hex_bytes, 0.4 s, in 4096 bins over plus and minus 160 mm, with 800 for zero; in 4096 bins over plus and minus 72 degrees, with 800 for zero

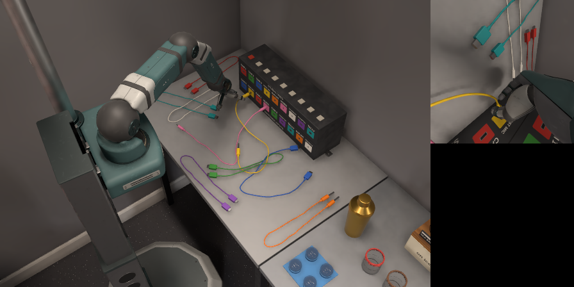R 19 1445 1389, 74 66 11, -50 44 74, 11, tips 15 29 124, 15 65 125, 6 44 75. Base. Camera 1497, -5 78 62, 100 6 0

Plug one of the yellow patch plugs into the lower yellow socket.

800800800800800800FFF8028548018107B6802800800800800800800
